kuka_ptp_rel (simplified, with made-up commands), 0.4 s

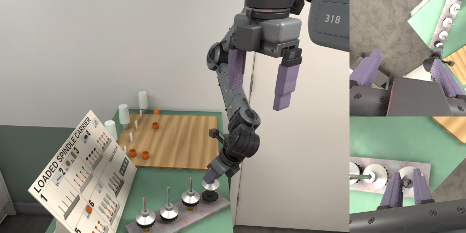R joints 6 40 -69 107 22 -96 -56, 266 -256 114, 12 -49 -87, -97 -23 0, 23. L joints 148 -1 -132 113 -30 39 -157, 392 -3 538, 0 0 -100, 0 -100 0, 94. Torso joints 741. Base. Camera 757 310 738, -47 -74 -47, -84 54 -1

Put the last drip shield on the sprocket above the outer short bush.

R: PTP_REL {A1 -0.80, A2 -2.79, A3 0.36, A4 -6.46, A5 -0.56, A6 4.16, A7 0.32}
R: GRIP(38.5)
